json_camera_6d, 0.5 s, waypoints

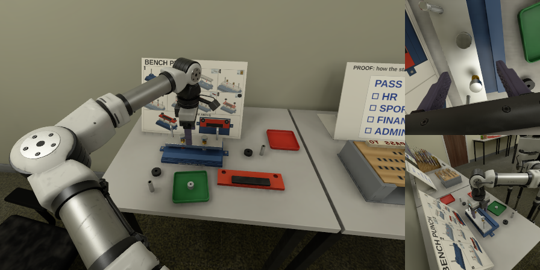R -42 -5 667, 1 77 64, -10 64 -76, 74. Base. Head 5 40. Camera 515, 0 -77 -64
{"arm": {"position": [-0.042, -0.005, 0.667], "rotation": [0.995, 0.057, -0.080, -0.098, 0.639, -0.763], "gripper": 0.074}, "base": [0.000, 0.000, 0.000], "head": [0.080, 0.699]}

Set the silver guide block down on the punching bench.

{"arm": {"position": [-0.032, 0.017, 0.705], "rotation": [0.995, 0.058, -0.079, -0.098, 0.645, -0.758], "gripper": 0.045}, "base": [0.000, 0.000, 0.000], "head": [0.079, 0.699]}
